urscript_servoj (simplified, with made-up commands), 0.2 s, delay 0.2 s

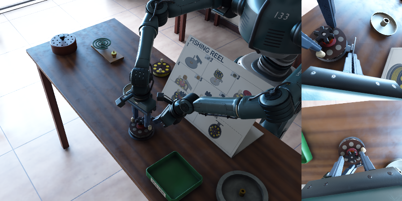R joints 85 20 -105 65 -88 73 -143, 564 -126 70, 1 0 -100, 16 -99 0, 50. L joints 77 8 -113 78 -108 24 -167, 488 -123 20, 23 -59 -77, -93 -36 0, 3. Torso joints 442. Base. Camera 1029 544 949, -44 -58 -69, -80 60 0
right: servoj([1.4807, 0.3478, -1.8268, 1.1356, -1.5313, 1.2687, -2.5040])
right: rq_move(138)
left: servoj([1.3366, 0.1357, -1.9690, 1.3549, -1.8889, 0.4266, -2.9131])
left: rq_move(247)
set_torso([0.442])
set_base([0.000, 0.000, 0.0000])

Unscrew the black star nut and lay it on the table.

right: servoj([1.4936, 0.3412, -1.8534, 1.1297, -1.5056, 1.2575, -1.6333])
left: servoj([1.3355, 0.1359, -1.9690, 1.3532, -1.8816, 0.4242, -2.9196])
left: rq_move(254)
